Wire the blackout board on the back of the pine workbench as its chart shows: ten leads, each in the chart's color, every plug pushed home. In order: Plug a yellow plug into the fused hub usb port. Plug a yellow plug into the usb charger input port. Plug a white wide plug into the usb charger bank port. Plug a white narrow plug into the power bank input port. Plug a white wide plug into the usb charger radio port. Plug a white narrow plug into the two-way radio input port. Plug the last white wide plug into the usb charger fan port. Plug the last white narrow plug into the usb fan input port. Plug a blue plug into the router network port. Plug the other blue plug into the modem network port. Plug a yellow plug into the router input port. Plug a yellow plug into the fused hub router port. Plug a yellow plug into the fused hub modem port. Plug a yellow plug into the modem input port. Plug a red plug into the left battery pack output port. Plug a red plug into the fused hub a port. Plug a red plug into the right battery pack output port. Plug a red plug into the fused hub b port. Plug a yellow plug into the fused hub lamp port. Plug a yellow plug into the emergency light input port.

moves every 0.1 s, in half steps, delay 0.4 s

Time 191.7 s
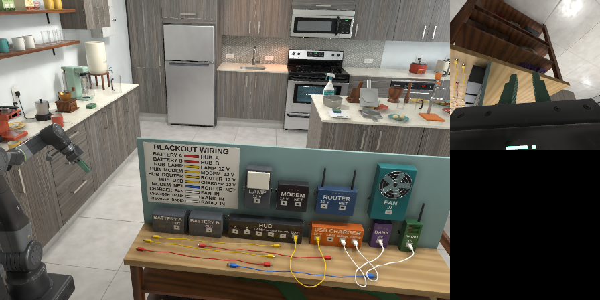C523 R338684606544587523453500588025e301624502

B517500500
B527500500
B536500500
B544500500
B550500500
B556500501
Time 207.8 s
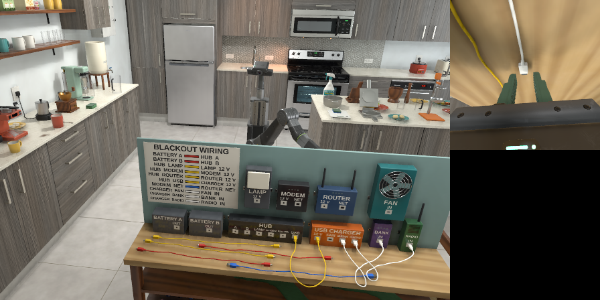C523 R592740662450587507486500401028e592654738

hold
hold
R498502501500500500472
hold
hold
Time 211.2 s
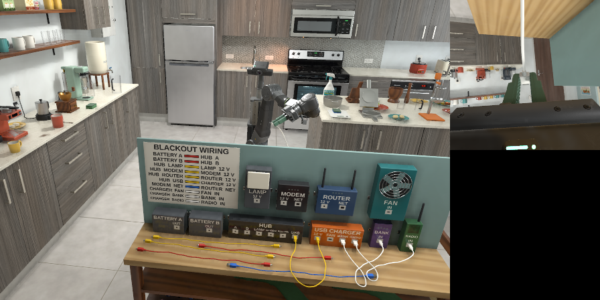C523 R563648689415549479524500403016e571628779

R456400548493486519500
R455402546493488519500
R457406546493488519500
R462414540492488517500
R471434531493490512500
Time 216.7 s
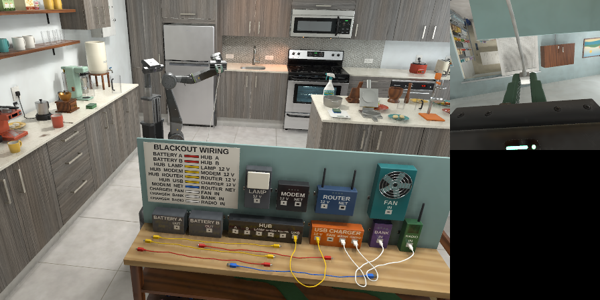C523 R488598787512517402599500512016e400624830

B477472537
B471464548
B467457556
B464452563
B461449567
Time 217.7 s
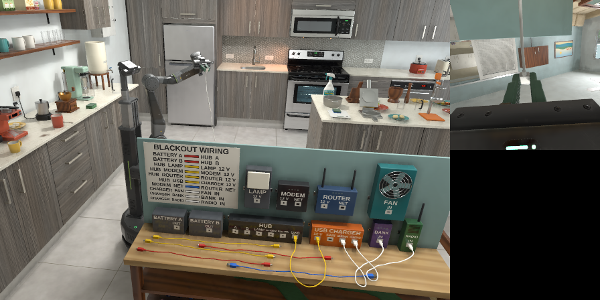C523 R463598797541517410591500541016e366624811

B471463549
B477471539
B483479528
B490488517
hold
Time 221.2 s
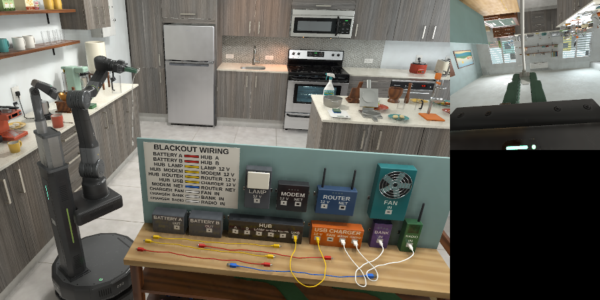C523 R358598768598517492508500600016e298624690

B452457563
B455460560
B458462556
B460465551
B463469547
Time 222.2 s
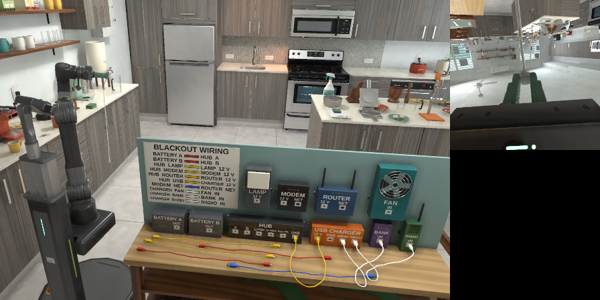C523 R331598728593517534466500594016e308624635

B489491514
B493494508
B496498503
B494500501
B486500500
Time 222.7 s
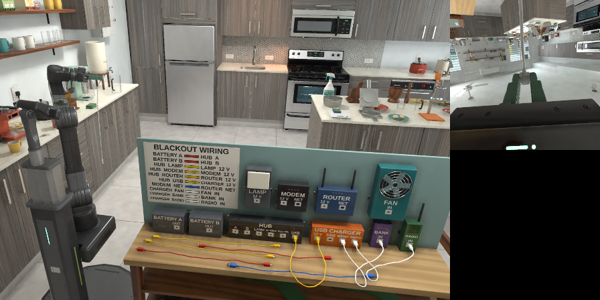C523 R327598717589517543456500590016e315624620

B476500500
B467500500
B459500500
B452500499
B445500499
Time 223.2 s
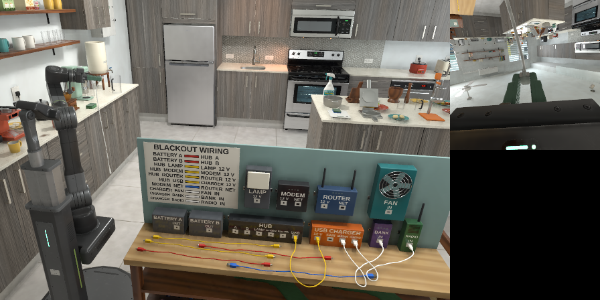C523 R326598714588517544456500590016e315624616

B440500500
B435500500
B432500500
B430500500
B430500500
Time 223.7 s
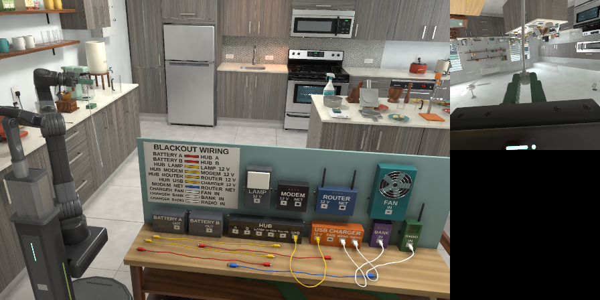C523 R323598685588517544456500590016e311624587

B430500500
B431500500
B434500500
B439500500
B444500500
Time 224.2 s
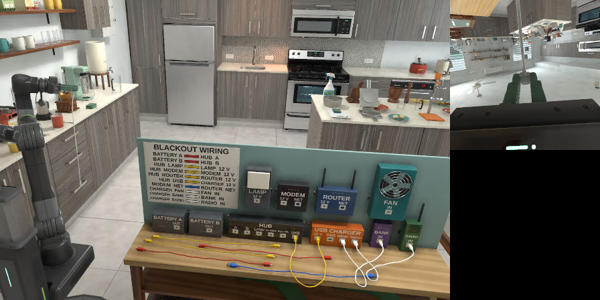C523 R318598648588517544456500590016e306624550

B450500500
B457500500
B466500500
B474500500
B483500500
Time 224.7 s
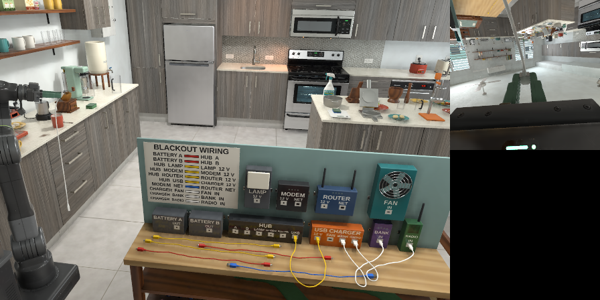C523 R314598618588517544456500590016e303624524

B492500500
hold
hold
hold
hold
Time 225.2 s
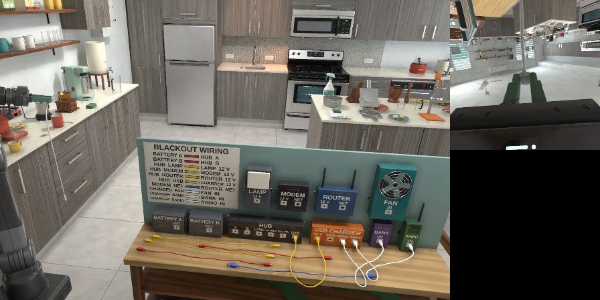C523 R312598603588517544456500590016e301624506

hold
B499498500
B494493500
B486485501
B478477501
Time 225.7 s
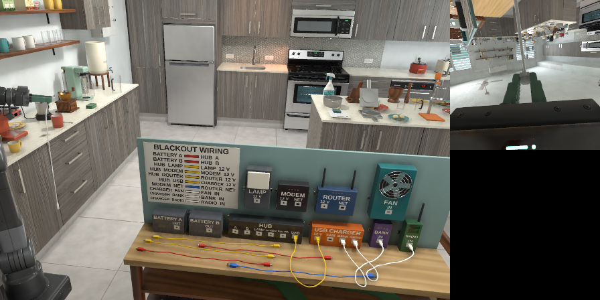C523 R312598604588517544456500590016e301624506

B472469502
B467463502
B462458502
B458454502
B456451503
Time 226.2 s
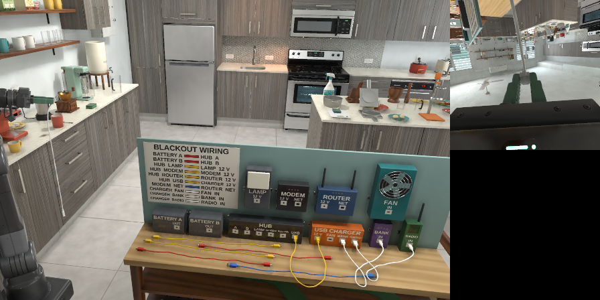C523 R319598595588517544455500590016e309624497

B455449503
B455450503
B457452503
B460456502
B464461502
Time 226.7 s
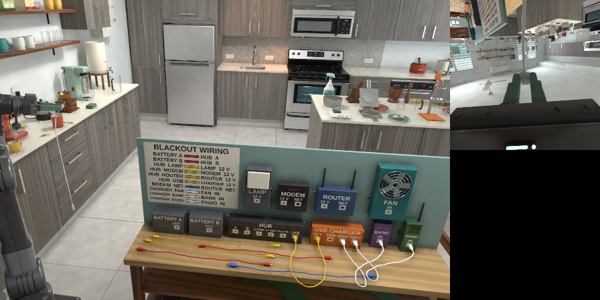C523 R340598569588517545455500589016e330624471

B469467502
B476473502
B483481501
B491489500
B497495500
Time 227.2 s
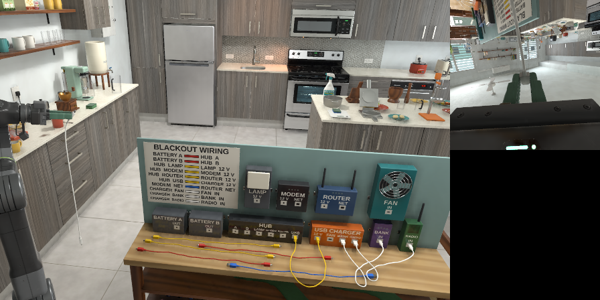C523 R358598547587517546454500589016e347624452

B500494500
B500487500
B500477500
B500469500
B500462500
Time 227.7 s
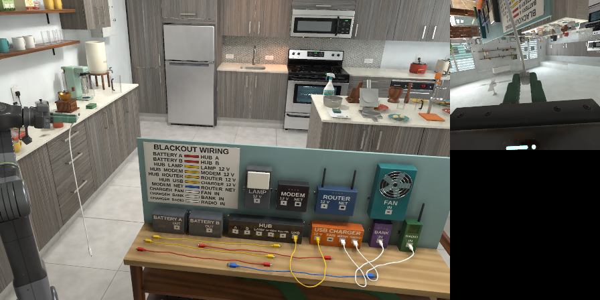C523 R364598541587517546454500589016e356624443

B500456500
B500449500
B500444500
B500439500
B500435500
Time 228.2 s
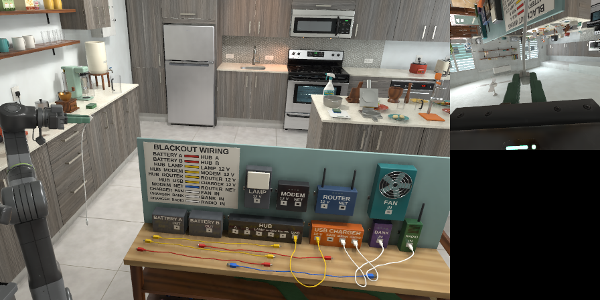C523 R379598539587517546454500589016e368624441

B499431500
B499429500
B500428500
B500428500
B500428500
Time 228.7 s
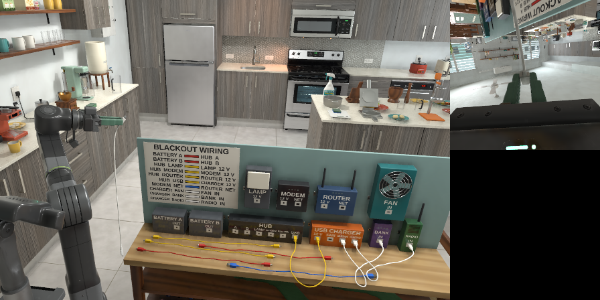C523 R415598535587517546454500589016e406624437

B500430500
B500432500
B499435500
B499439500
B500444500
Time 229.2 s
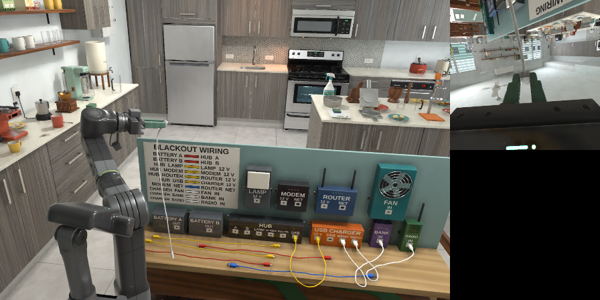C523 R450598531587517546454500589016e437624434

B500450500
B500456500
B500463500
B500470500
B500478500
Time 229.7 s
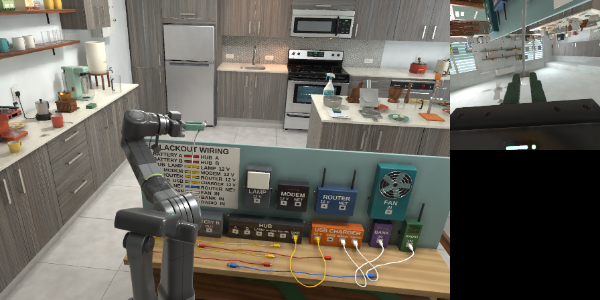C523 R485598527587517546454500589016e476624429

B500486500
hold
hold
hold
hold
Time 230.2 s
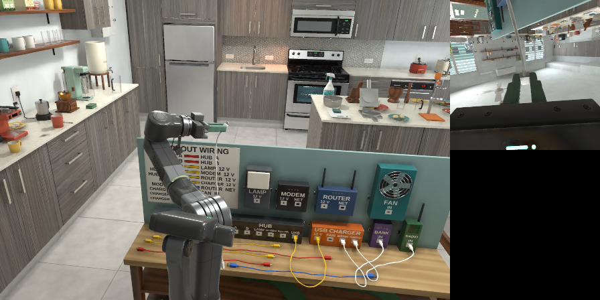C523 R500598525587517546454500589016e489624427

hold
hold
R501502504500502500500
R503504510500504500500
R504508520500508500500
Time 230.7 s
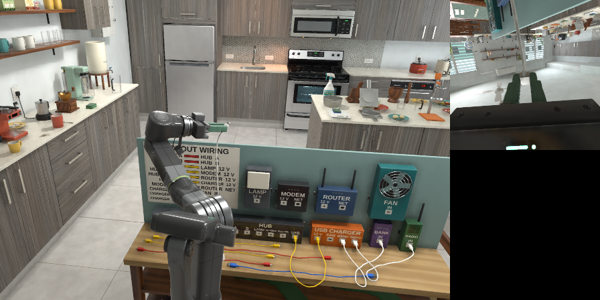C523 R500598525587517546454500589016e491624427

R505510526500510500500
R506512529500510500500
R507514531500512500500
R507514531500512500500
R505514532500512500500
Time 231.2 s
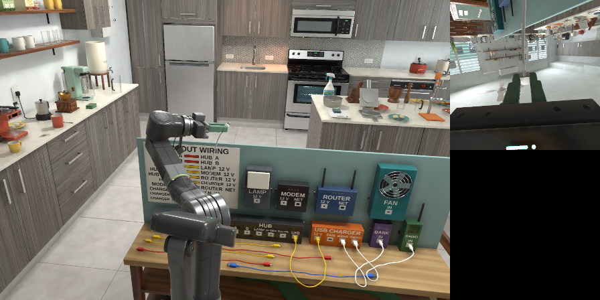C523 R500600529590517541458500591016e488624432

R506512529500512500500
R506512529500512500500
R508512529500512500500
R509512524500510500500
R515510517500506500500
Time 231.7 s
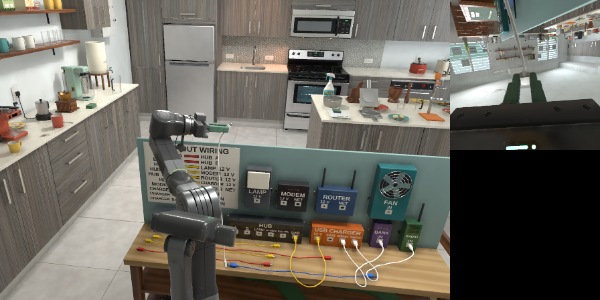C523 R502603538594517531469500595016e482624442

R521508507500504500500
R525508499
R527508494
R527508492
R527506494
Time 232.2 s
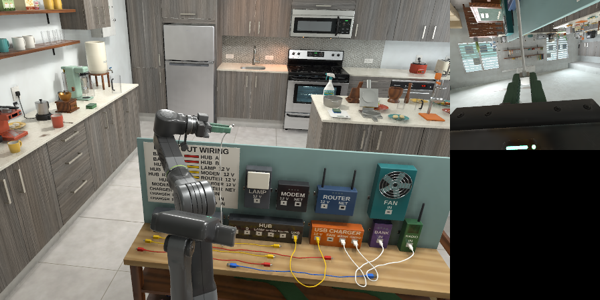C523 R505606543596517523476500597016e480625450

R528506496
R527506494
R529508494
R532508495
R546508493
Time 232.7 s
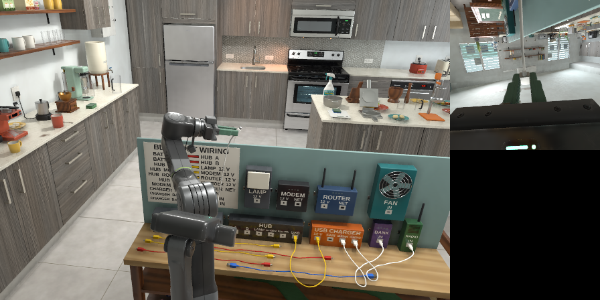C523 R511608543596517523476500597016e482625447

R562506491
R584506489
R601508488
R608512486501500502500
R608518484499498504500
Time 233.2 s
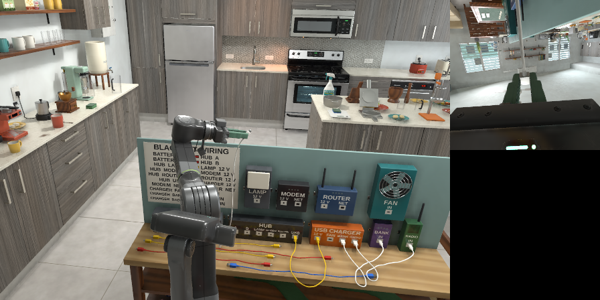C523 R521611541596517523476500597016e484624443

R603530483498496507500
R599540484497496511500
R598550485497496513500
R598554485496496516500
R597556483496496516500
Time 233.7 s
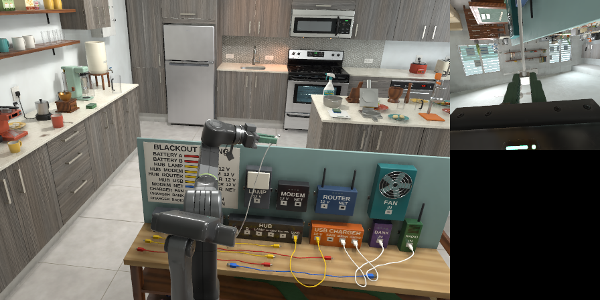C523 R551616538595520524475500597016e487624436

R596556485496496516500
R596556485496496516500
R596556485494496516500
R595556483494494516500
R595556483494494514500
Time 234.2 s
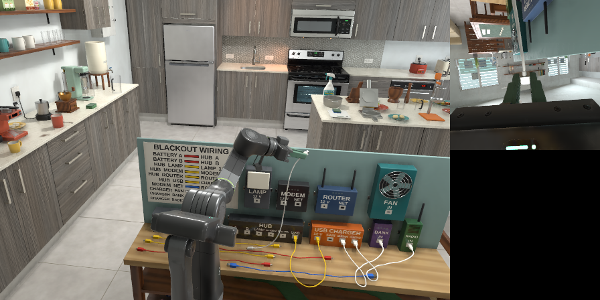C523 R575628534591532526472500596016e487624436

R595556483496496514500
R596556485496496516500
R592558486494494516500
R582562487494490514500
R557576494494480514500
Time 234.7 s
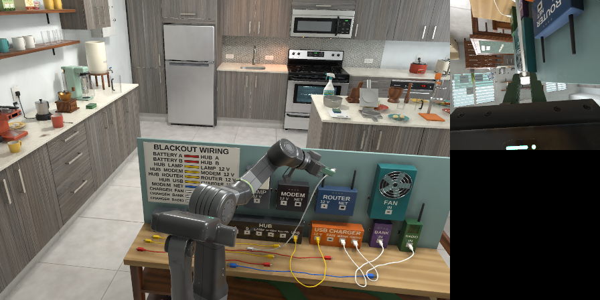C523 R604645530583547528468500595016e495625445

R531588500492470517500
R506600507490460517500
R491610511488452518500
R482614511488448516500
R482614509485448515500
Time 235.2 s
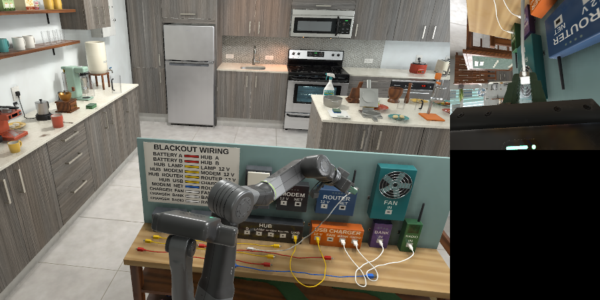C523 R622662528573559535457500590016e505627453

R481614507485448513500
R481614507483448513500
R481614507482448511500
R483612505482450509500
R483610507483454507500
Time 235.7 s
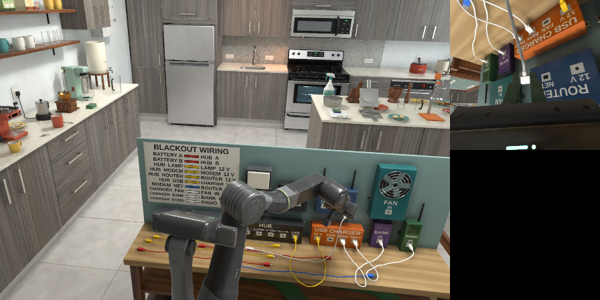C523 R620695531540574554419500559016e516630457

R486602510485458504500
R493584519488470501500
R496564524492482500500
R498538523
R499516517
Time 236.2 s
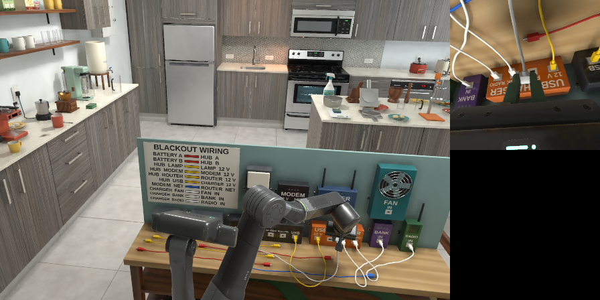C523 R616723533512584553403499523016e529637464

R498502509
R498500501
hold
hold
hold
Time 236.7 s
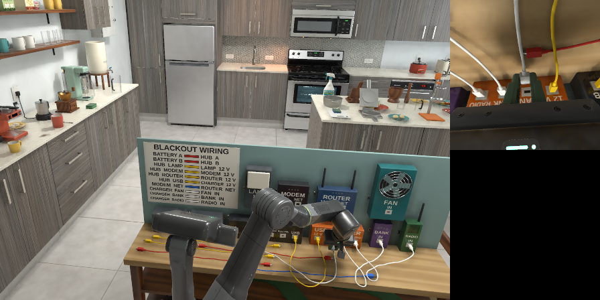C523 R616735538505587549401500511016e537644471

hold
R498496499
R495496497
hold
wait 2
R501496516502500499500
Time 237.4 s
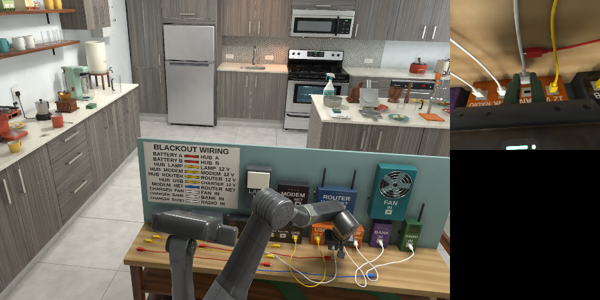C523 R616735538505587549401500511016e537644471

R503496532504500499500
R502498535504500499500
R501498527
R502496520502500499500
R501496518
R501498516
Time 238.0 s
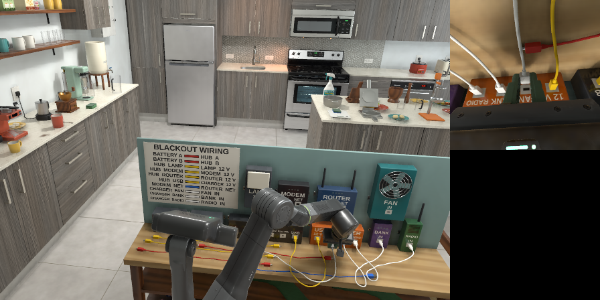C523 R616735541505586550401500511016e537645473

R500500515
R501500516
R501500518
R501500516
hold
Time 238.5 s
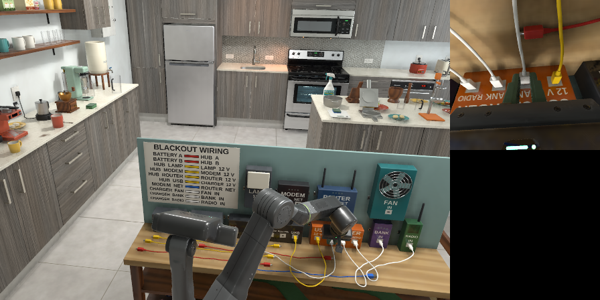C523 R617735547506586551401500511016e538647476

hold
hold
R499498504
R499498502502500499513
hold
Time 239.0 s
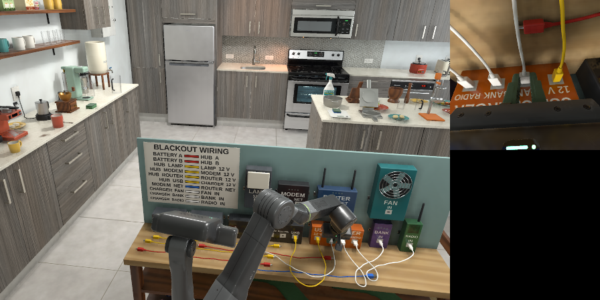C523 R617735549505586551401500511016e539648477

R499498502
hold
hold
hold
hold
hold
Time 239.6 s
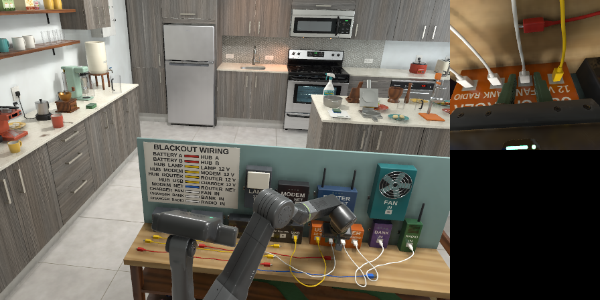C523 R617735550505586551401500511029e539648477

hold
R498488492
R496478485
R494462473
R495452460
R492452442
R490460428
R488470414
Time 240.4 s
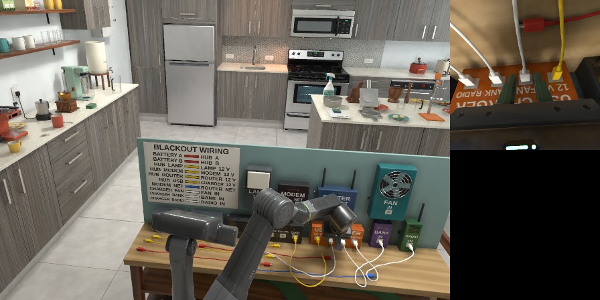C523 R617733548505586551401500511029e538646476

R488476408
R487480410
R488482420
R491486440
R495492462
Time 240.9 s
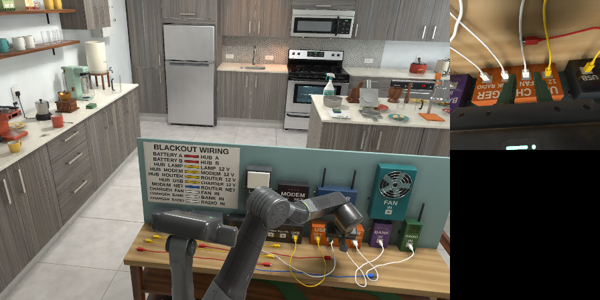C523 R615722530506585552401500511029e531637462

R497496482
hold
hold
hold
hold
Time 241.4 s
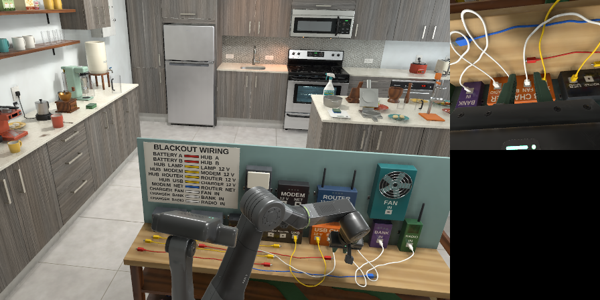C523 R613719513506585552401500511029e527634455

B500499500
B501491500
B502477500
R502502499 B504462500
R504502499500500500500 B505451501
B506445501
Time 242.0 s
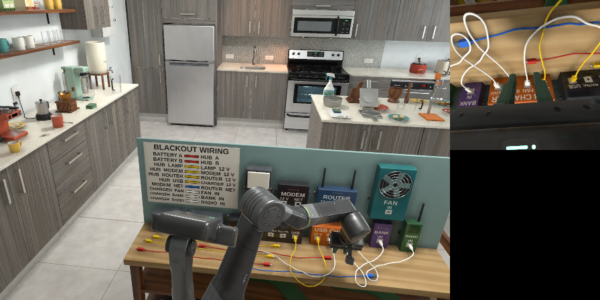C523 R614719513506586551401500511029e528634455

B505446501
B505453500
B503465500
B502481500
hold
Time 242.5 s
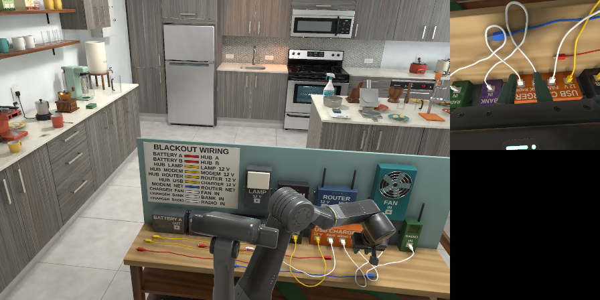C523 R640719513506586551401500511029e554634455

hold
R498500499
hold
hold
hold
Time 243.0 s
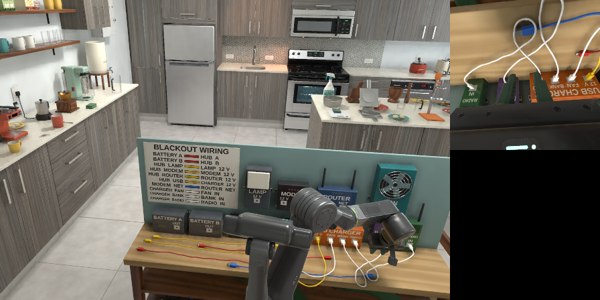C523 R648719513506586551401500511029e563634455

hold
R483500505500494500494
R463500510502488499500
R435502518502478499500
R409504523502470499500
R394504530502466499500
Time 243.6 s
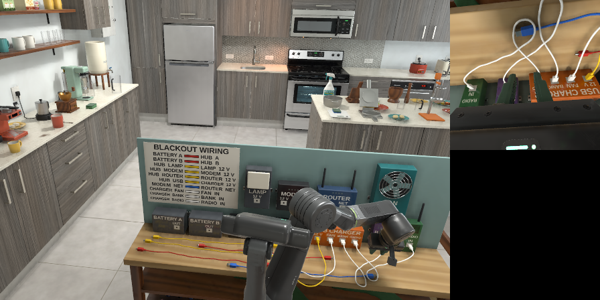C523 R648719514505586551400500509029e563634455

R388504531502464501500
R386506530502462501500
R386506530502460501500
R388506529502460501500
R388506529503462503500
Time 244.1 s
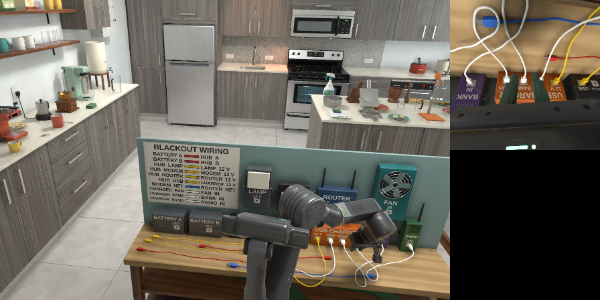C523 R624721520491585553402500483023e553630454

R387506527503462503500
R387504528502462501500
R387506527502462501500
R387506527503462503500
R387506527503462503500
